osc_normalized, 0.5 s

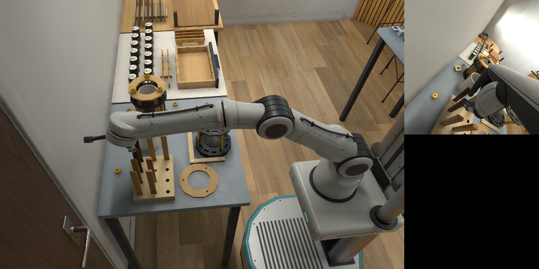R 786 -181 1043, 0 -4 -100, -1 -100 4, 4, tips 21 48 176, 22 85 178, 9 62 105, -14 57 94, -30 56 85. Base. Camera 618 544 1950, -8 -63 -77, -99 12 0

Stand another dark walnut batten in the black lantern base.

[0.005, -0.003, -0.152, 0.000, 0.000, 0.000, 0.94, 0.000, 0.000, 0.000, 0.000, 0.000, 0.000, 0.000, 0.000, 0.000, 0.000, 0.000, 0.000, 0.000, 0.000, 0.000, 0.000, 0.000, 0.000]
